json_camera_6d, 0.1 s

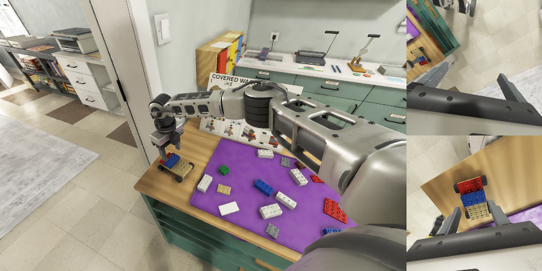R -124 65 617, -1 73 68, 60 -54 59, 61. L -395 42 160, 0 74 67, -91 27 -30, 110. Base. Head -24 42. Camera 561, 0 -74 -67
{"right": {"position": [-0.124, 0.065, 0.617], "rotation": [-0.802, -0.409, 0.435, 0.597, -0.543, 0.590], "gripper": 0.061}, "left": {"position": [-0.395, 0.042, 0.160], "rotation": [0.406, 0.613, -0.678, -0.914, 0.273, -0.301], "gripper": 0.110}, "base": [0.000, 0.000, 0.000], "head": [-0.417, 0.735]}

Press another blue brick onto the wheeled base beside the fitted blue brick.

{"right": {"position": [-0.080, 0.081, 0.595], "rotation": [-0.748, -0.451, 0.486, 0.663, -0.505, 0.553], "gripper": 0.061}, "left": {"position": [-0.395, 0.042, 0.160], "rotation": [0.407, 0.613, -0.678, -0.914, 0.273, -0.301], "gripper": 0.110}, "base": [0.000, 0.000, 0.000], "head": [-0.417, 0.734]}
